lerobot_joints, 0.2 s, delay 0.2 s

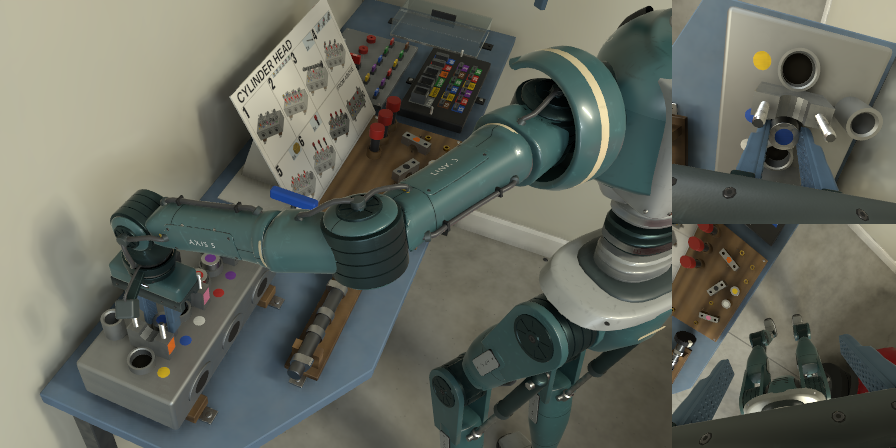R joints 120 32 -87 112 -59 97 -98, 342 -86 416, 0 0 -100, 0 -100 0, 110. L joints 96 107 -114 70 95 -72 -87, 191 719 122, 0 0 -100, 77 64 0, 28. Torso joints 475. Base. Camera -415 815 942, 59 -37 -72, -47 -88 7
{"right_j1.pos": 120.0, "right_j2.pos": 32.3, "right_j3.pos": -87.2, "right_j4.pos": 112.1, "right_j5.pos": -59.2, "right_j6.pos": 97.1, "right_j7.pos": -97.6, "right_grip.pos": 100, "left_j1.pos": 95.6, "left_j2.pos": 107.2, "left_j3.pos": -114.2, "left_j4.pos": 70.4, "left_j5.pos": 94.8, "left_j6.pos": -71.9, "left_j7.pos": -87.5, "left_grip.pos": 26, "t1.pos": 475.2, "forward.pos": 0.0, "left.pos": 0.0, "turn_left.pos": 0.0}

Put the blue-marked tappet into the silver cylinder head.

{"right_j1.pos": 120.0, "right_j2.pos": 32.2, "right_j3.pos": -87.3, "right_j4.pos": 112.1, "right_j5.pos": -59.2, "right_j6.pos": 97.1, "right_j7.pos": -97.5, "right_grip.pos": 100, "left_j1.pos": 95.6, "left_j2.pos": 106.8, "left_j3.pos": -115.8, "left_j4.pos": 69.9, "left_j5.pos": 95.6, "left_j6.pos": -70.4, "left_j7.pos": -87.8, "left_grip.pos": 1, "t1.pos": 475.2, "forward.pos": 0.0, "left.pos": -0.2, "turn_left.pos": 0.0}
